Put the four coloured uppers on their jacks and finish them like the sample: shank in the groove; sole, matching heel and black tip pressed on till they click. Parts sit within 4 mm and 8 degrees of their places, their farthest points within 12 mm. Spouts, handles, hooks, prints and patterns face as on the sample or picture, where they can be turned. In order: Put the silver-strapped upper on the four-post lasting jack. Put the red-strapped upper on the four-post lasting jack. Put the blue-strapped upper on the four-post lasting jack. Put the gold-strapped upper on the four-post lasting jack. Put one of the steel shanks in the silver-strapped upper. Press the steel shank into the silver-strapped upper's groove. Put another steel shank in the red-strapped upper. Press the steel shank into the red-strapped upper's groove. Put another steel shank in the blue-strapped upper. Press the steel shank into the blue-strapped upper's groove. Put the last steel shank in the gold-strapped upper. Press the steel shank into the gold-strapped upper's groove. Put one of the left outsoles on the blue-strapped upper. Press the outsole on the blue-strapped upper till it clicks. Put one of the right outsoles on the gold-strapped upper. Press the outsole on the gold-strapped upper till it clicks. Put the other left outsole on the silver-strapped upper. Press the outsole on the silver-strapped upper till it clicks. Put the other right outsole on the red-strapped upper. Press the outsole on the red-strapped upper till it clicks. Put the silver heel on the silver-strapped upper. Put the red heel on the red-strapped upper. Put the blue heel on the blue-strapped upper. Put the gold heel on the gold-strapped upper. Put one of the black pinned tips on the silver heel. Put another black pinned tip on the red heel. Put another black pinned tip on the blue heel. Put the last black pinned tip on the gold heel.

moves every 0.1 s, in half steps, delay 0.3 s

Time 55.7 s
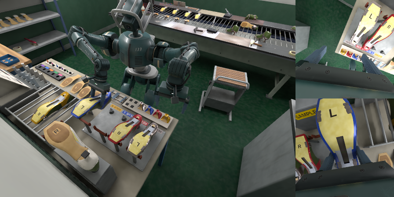C546 R436657384474589463415498553063e402595462 L530630355501600500406501535110e559594422

R539558488496500503500e540532477
R513550495e518524486
R500528500e503512495
Re498502499
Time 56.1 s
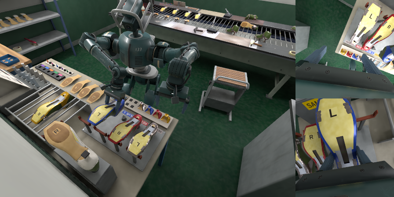C546 R455665378473587459415499552063e418601454 L530630355500600500406500535110e559594422

hold
hold
hold
hold
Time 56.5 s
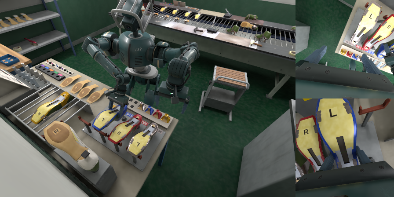C546 R457673377473586458415499552063e420604452 L530630355501600500406501535110e559594422

R499494502
R497494501
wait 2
R501494503
hold
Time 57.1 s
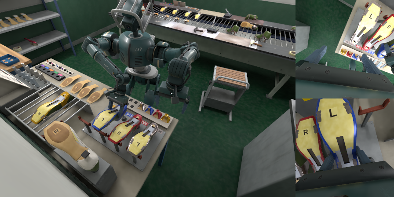C546 R456673377473586458415499552063e420604452 L530630355500600500406500535110e559594422

R501500503
R501512503
R501520503
R502516501
R502512501
R501516503e504506497
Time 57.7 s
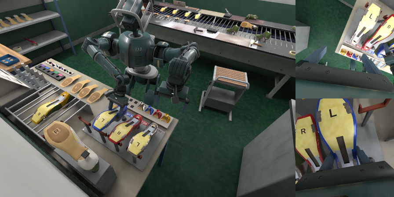C546 R456676378473586458415498552063e420605452 L530630355500600500406500535110e559594422

R501520503e506506496
R501520503e504508495
R502514501e504506497
Re503502499
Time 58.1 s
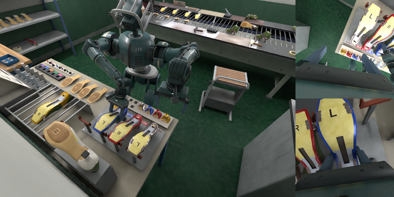C546 R456681378473587458415499552063e420608451 L530630355500600500406500535110e559594422

R499500502
hold
hold
R502494501
hold
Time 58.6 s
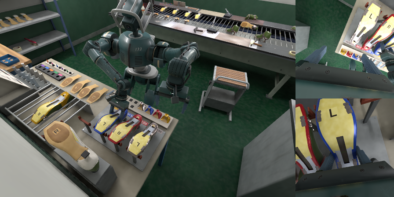C546 R456683378473586457415499552063e421609450 L530630356500600500406500535110e559594422

hold
hold
R500500500498500499521
hold
hold
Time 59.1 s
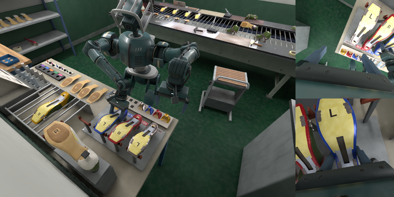C546 R456683378473586458415498552063e421609450 L530630355500600500406500535110e559594422

hold
hold
hold
hold
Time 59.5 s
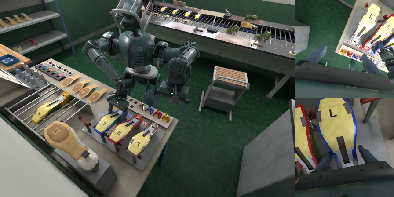C546 R456683378473586457415499552084e421609450 L530629356500600500406501535110e559594422

hold
hold
hold
R500502500502500501500
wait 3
R507478512
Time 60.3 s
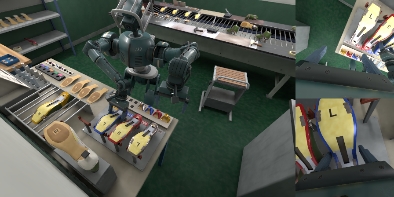C546 R456683378472586458415498552084e421609450 L530630356500600500406500535110e559594422

R510454525501500498500
R491438531504500497500
R464438534506500496500e453452528
R431454529509500495500
R408472520509498495500
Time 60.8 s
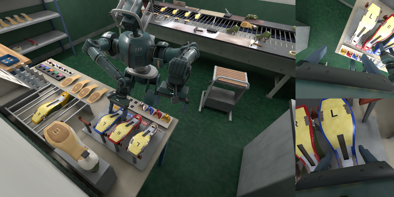C546 R458679380473587458415499552084e420606452 L530630356500600500406500535110e559594422

R399484516510498494500
R397486515512500494500e421494535
R397484515512500494500e428496539
R397482515510500494500e430502539
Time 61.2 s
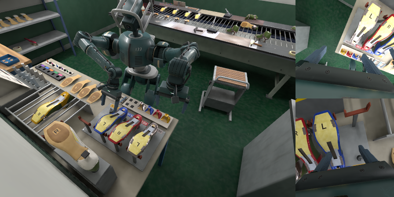C546 R444669386476590463414499552084e406599458 L530630356500600500406500535110e559594422

R397484515510500494500e434506539
R399484516509500495500
R399484516511500496500
R399484516512500494500
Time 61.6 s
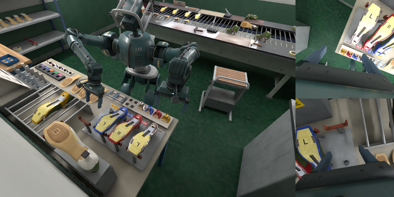C546 R422665390481593470414499551084e389599466 L530630356500600500406500535110e559594422

R397484515510500494500e459512534
R396484517510500494500e467508531
R399484516509500495500
R397484515509500495500
